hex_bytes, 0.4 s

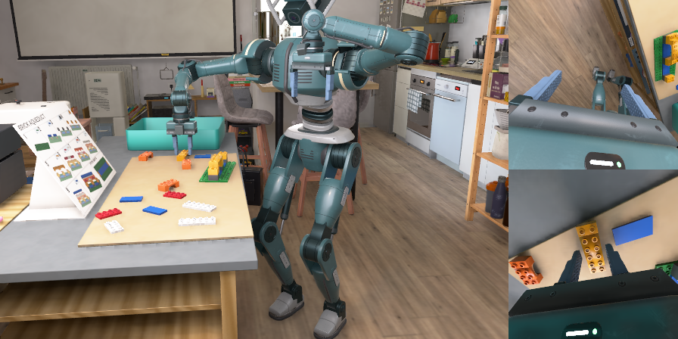R -287 452 1765, 0 100 -1, 99 0 -11, 44. L 166 185 1381, -1 100 0, -76 -1 65, 110. Base. Camera 487, 0 29 96, 100 2 0

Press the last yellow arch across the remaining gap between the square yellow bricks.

801800837800800800986800800800800800800000800800800
